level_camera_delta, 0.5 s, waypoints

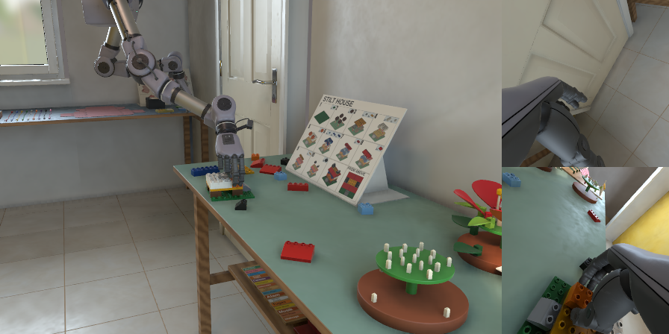R -44 377 1248, 2 100 -2, 22 -2 -98, 35, tips 14 20 124, 23 70 125, 5 70 125, -12 43 56, -28 40 51. L -366 277 2210, -49 85 20, -87 -48 -14, 96, tips 15 12 123, 26 -105 124, 5 -106 125, -16 -106 122, -39 -101 104. Base. Camera 428, 0 26 97, 100 0 0

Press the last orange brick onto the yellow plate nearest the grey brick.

R499478509500500500509t501497501i501505500m500506500r500497510l501497508 L500500500500500500500l500499499 B500500500
